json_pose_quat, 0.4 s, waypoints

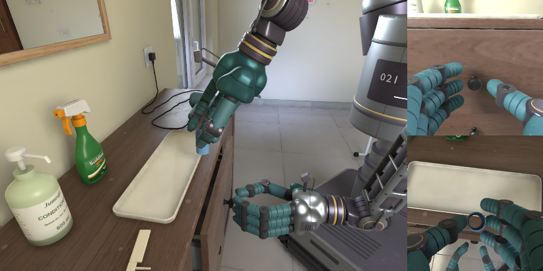R 811 -164 331, 40 -31 -86, -61 -79 1, 35, tips 0 -31 232, 37 22 233, 0 32 236, -37 22 233. L 726 -91 95, 71 -71 -4, -71 -71 0, 46, tips 0 38 232, 37 -36 234, 0 -36 235, -37 -36 234. Camera 1123 349 645, -45 -76 -47, -85 53 -4
{"right": {"position": [0.811, -0.164, 0.331], "rotation": [0.087, 0.914, -0.310, 0.247], "gripper": 0.035, "thumb": [0.000, -0.031, 0.232], "index": [0.037, 0.022, 0.233], "middle": [0.000, 0.032, 0.236], "ring": [-0.037, 0.022, 0.233]}, "left": {"position": [0.726, -0.091, 0.095], "rotation": [0.266, 0.667, -0.275, 0.639], "gripper": 0.046, "thumb": [0.000, 0.038, 0.232], "index": [0.037, -0.036, 0.234], "middle": [0.000, -0.036, 0.235], "ring": [-0.037, -0.036, 0.234]}}

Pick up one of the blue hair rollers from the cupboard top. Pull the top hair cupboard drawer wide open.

{"right": {"position": [0.809, -0.145, 0.331], "rotation": [0.087, 0.914, -0.310, 0.246], "gripper": 0.019, "thumb": [0.000, -0.023, 0.229], "middle": [0.000, 0.019, 0.232], "ring": [-0.037, 0.023, 0.233]}, "left": {"position": [0.739, -0.103, 0.095], "rotation": [0.263, 0.670, -0.275, 0.637]}}
